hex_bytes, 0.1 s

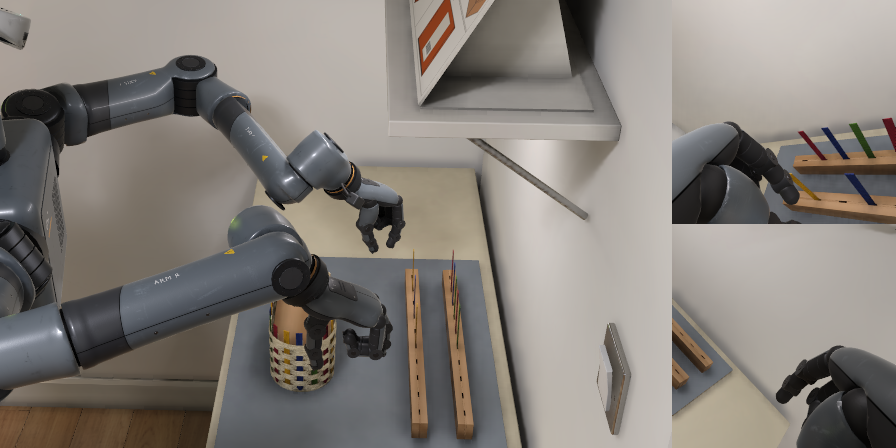R 22 829 984, 0 100 0, 99 0 17, 45, tips 17 5 123, 27 88 125, 6 44 74, -13 40 67. L 82 958 1438, 6 100 -1, -80 4 -59, 5, tips 17 -31 123, 25 -61 125, 6 -44 75, -13 -40 66. Base. Camera 1134, 0 54 84, 100 0 0

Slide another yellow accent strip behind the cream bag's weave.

80080080080080080088A8008008008008008008008008008008008007D4725808800800800F1E800800800800800800800800800800800800800800800
